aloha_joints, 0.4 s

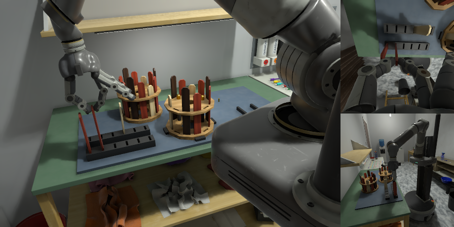R joints -57 44 -42 89 8 72 94, 588 269 205, -1 -7 -100, -27 -96 7, 2, tips 0 -16 175, 30 122 160, 0 10 178, -30 124 157. Torso joints 784. Base. Camera -137 426 521, 76 -46 -46, -55 -84 -6
[-1.000, 0.761, -0.739, 1.560, 0.146, 1.251, 1.640, 0.01, 0.000, -0.016, 0.175, 0.030, 0.122, 0.160, 0.000, 0.010, 0.178, -0.030, 0.124, 0.157, 0.784, 0.000, 0.000, 0.000]

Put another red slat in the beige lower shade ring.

[-0.979, 0.623, -0.758, 1.596, 0.024, 1.342, 1.496, 0.00, 0.000, -0.003, 0.170, 0.030, 0.110, 0.169, 0.000, -0.009, 0.168, -0.030, 0.111, 0.168, 0.784, 0.000, 0.000, 0.000]
